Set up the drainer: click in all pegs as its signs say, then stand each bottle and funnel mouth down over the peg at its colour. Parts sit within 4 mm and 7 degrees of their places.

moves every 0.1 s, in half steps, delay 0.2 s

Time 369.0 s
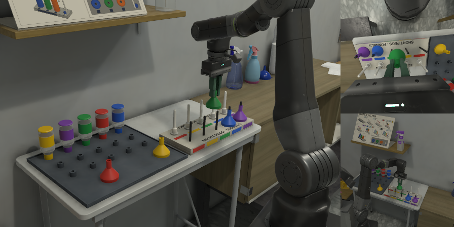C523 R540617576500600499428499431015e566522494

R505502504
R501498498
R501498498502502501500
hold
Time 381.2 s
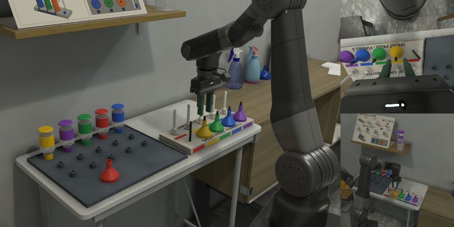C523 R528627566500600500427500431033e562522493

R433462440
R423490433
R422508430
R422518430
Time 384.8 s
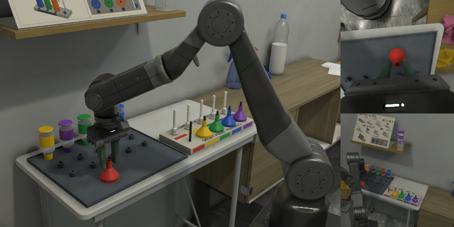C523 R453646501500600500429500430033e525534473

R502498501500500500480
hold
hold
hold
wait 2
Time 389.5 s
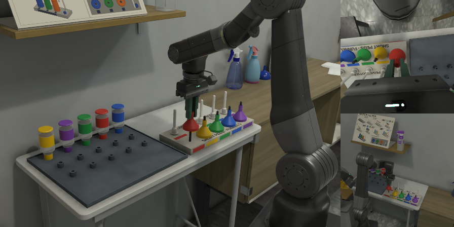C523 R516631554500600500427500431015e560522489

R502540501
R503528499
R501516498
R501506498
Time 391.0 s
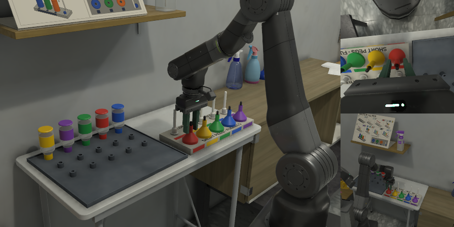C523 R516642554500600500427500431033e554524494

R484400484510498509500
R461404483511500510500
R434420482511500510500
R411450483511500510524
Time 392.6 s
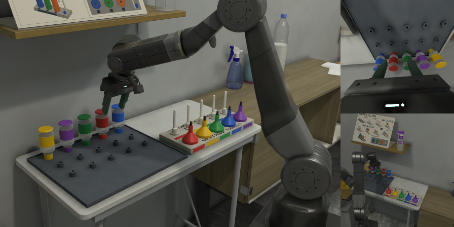C523 R448620544473592529428501430057e536529482

R394514488508498509500
R408516491504500506500
R431518492
R462512494501500503500
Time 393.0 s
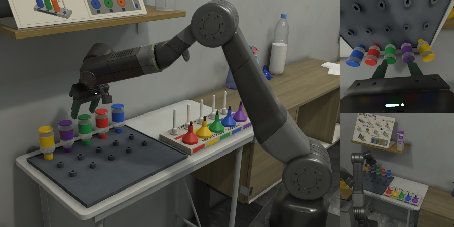C523 R424623541466588535429500430057e521538482

R486504498
hold
hold
hold
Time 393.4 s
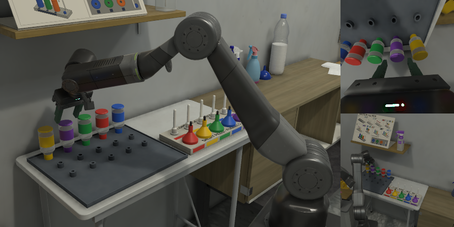C523 R414626540465587536429500430057e513545483

hold
R504498501
R506498502
hold
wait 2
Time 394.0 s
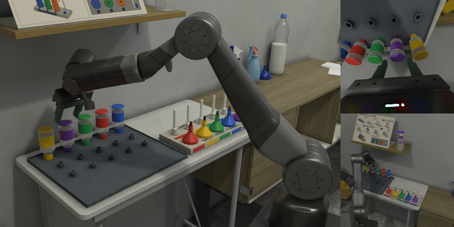C523 R414626540465587536429500430057e514544483

R494532506
R487564513
R487570513
R493546508
R499522504
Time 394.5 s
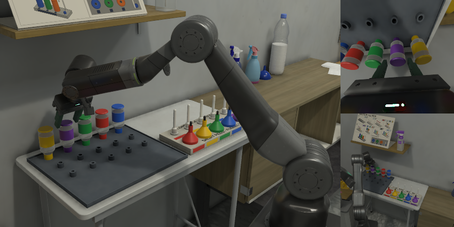C523 R413633542465587536429500430057e510548484

hold
hold
R502498501500500500486
hold
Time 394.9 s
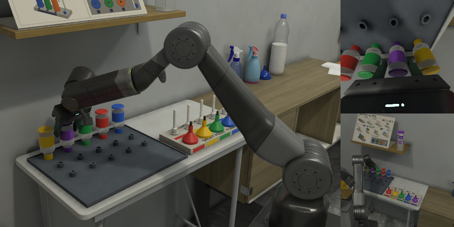C523 R412640543465587536429500430057e508551485

hold
hold
hold
hold
hold
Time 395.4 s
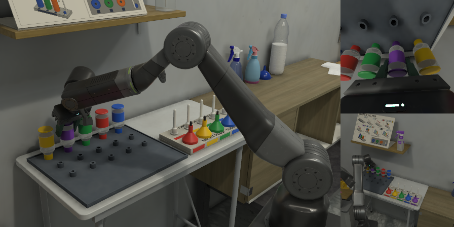C523 R412640543465587536429500430045e507551485

hold
R503474499
R503454497
R515446486
R531454477
R562464478
R587478493
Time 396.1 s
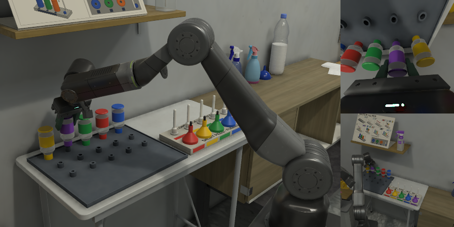C523 R413633542465587536429500430045e510548484

R597482517
R597482538
R594480552
R591480557
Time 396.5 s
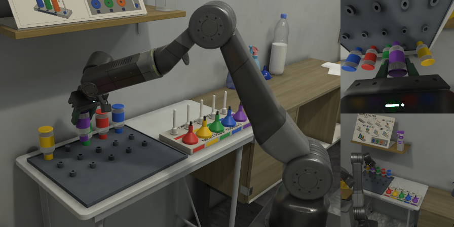C523 R429627540465587536429500430045e523537482

R591480557
R591480557
R591478557
R591478557
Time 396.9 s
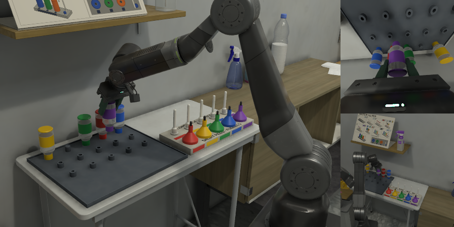C523 R449623552465587535429500430045e536530485

R591480557
R589480557
R589480557500502500500
R591480557
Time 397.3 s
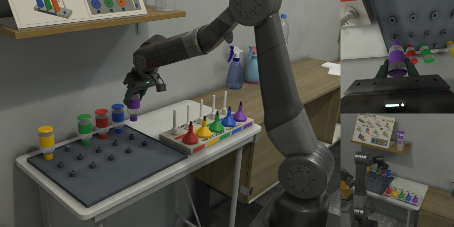C523 R468619565465587535429500430045e547525487

R591480557
R589480555
R589478555
R591478557
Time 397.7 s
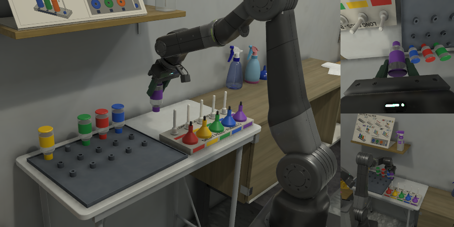C523 R487615577465587535428499430045e556523489

R591480557
R589480557
R589478557
R589480555
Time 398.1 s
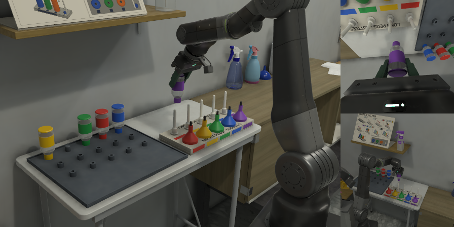C523 R507611590465587535428499430045e563522492

R589480555
R589480557
R589482557501502498500
R589484555
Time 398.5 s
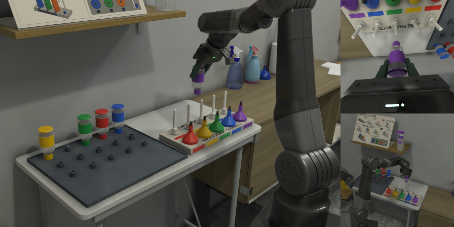C523 R526607602465587535428499430045e569522497

R587492554
R582502550
R560516537
R534526520
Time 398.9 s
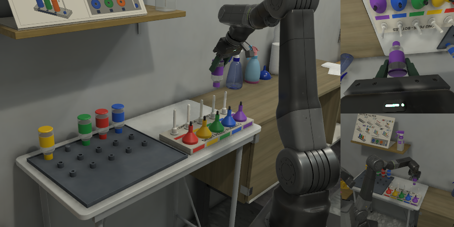C523 R545604614466587536428500431045e573525505

R513520506
hold
hold
hold
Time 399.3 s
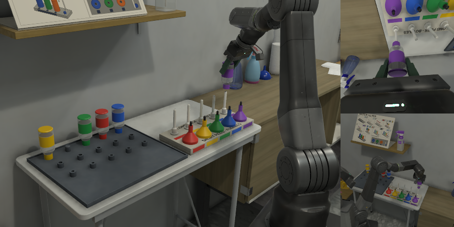C523 R554608620466587536428500431045e575527511

hold
hold
R497498495
hold
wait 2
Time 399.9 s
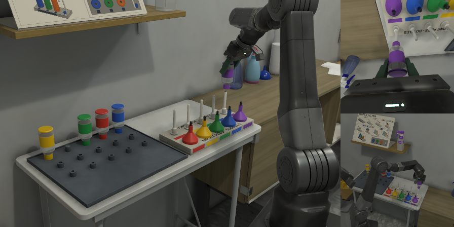C523 R554608620466587536428500431045e575527510

R501516496
R501534496
R501552496
R501564496
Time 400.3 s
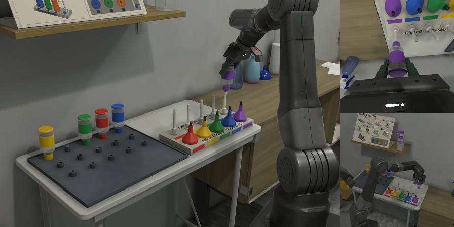C523 R554611620466587536428500431045e575527511

R501568498
R499564497
R499556497
R501546498
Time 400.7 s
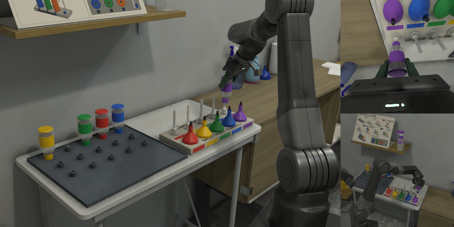C523 R554625620466587536428500431045e574529515

R501532498
R501518498
hold
hold
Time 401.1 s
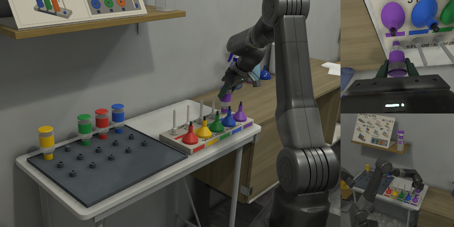C523 R554634620466587536428500431045e574532520

hold
R501498498500500500512
hold
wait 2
R502482494
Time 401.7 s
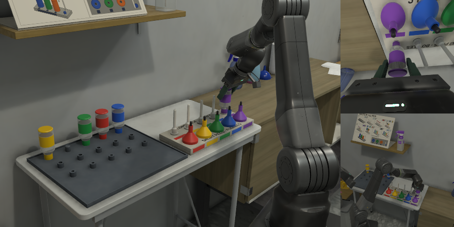C523 R554634620466587536428500431057e574532520

R503450492
R502420488
R497402484
R486398479
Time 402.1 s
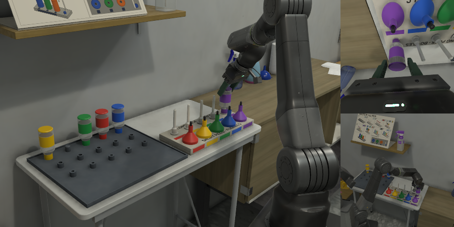C523 R554627619466587536428500431057e574531518

R473402474
R452420467
R430446464
R412478460
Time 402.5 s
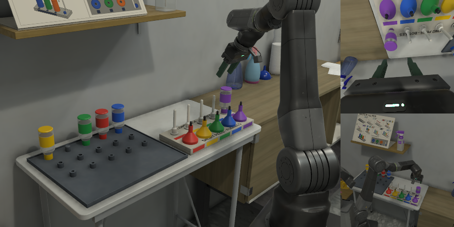C523 R550607614466587536428500431057e575525507

R405504462
R402520464
R403524462
R403524462501498503500
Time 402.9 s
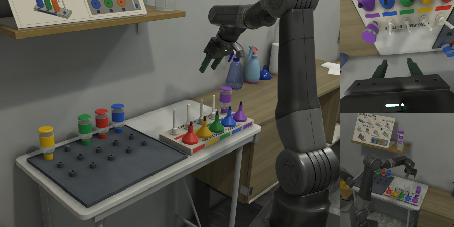C523 R531604607466587536428500431057e570523500

R405524462
R405524462500498500500
R405524462
R405524462
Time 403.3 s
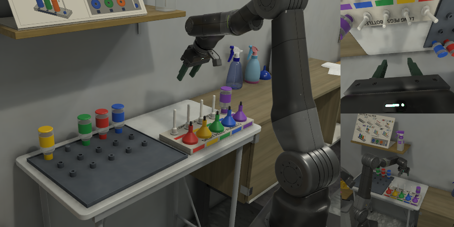C523 R510609599465587536428500430057e564523498

R405524462
R405524462
R404522464
R404522464
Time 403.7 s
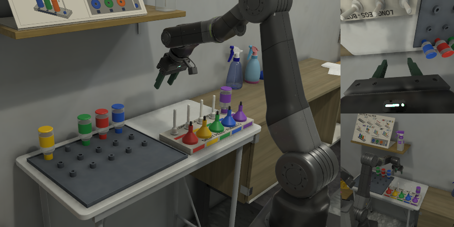C523 R489615591466587536428500430057e555526498

R407524463
R407524463
R409526464
R421526470
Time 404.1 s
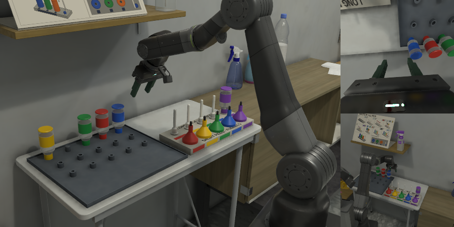C523 R468620584466587536428500430057e544530498

R444524477
R468516487
R487506494
hold
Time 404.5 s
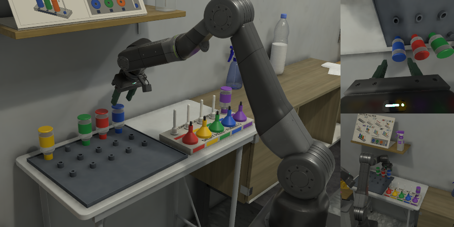C523 R453626578466587536428500430057e533535498

hold
hold
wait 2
R504498501
hold
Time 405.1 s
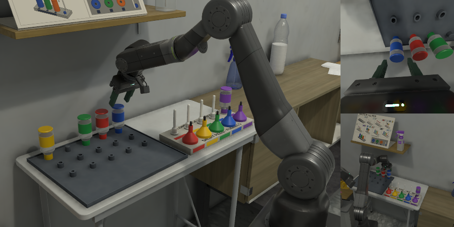C523 R452627578465587536428500430057e532536498

hold
hold
R496534505
R490566511
R487568513
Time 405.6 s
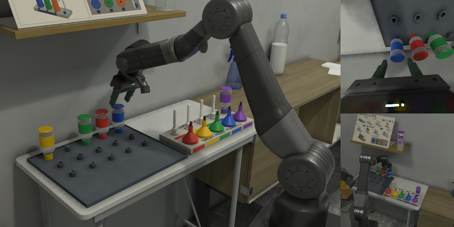C523 R453626578465587536428500430057e532536499

R491546508
R497522503
hold
R503498499
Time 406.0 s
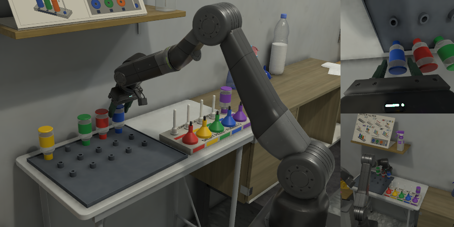C523 R450639581465587536428500430057e526541503

R503498499500498500486
hold
hold
hold
